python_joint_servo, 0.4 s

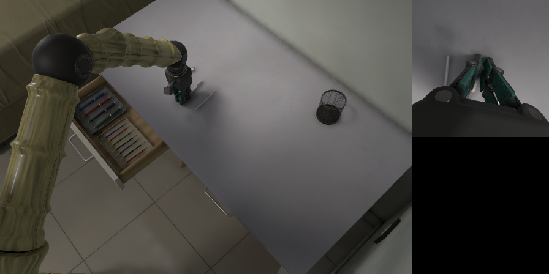R joints 120 11 -15 79 11 -42 14, 838 -475 769, -1 0 -100, 63 77 -1, 9. Torso joints 561. Camera 46 -698 1916, 48 10 -87, 7 -100 -7
arm.servo_j([2.103, 0.190, -0.269, 1.383, 0.198, -0.731, 0.237])
arm.gripper.move(0.009)
torso.move(0.561)

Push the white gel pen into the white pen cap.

arm.servo_j([2.145, 0.158, -0.273, 1.404, 0.208, -0.760, 0.273])
arm.gripper.move(0.000)
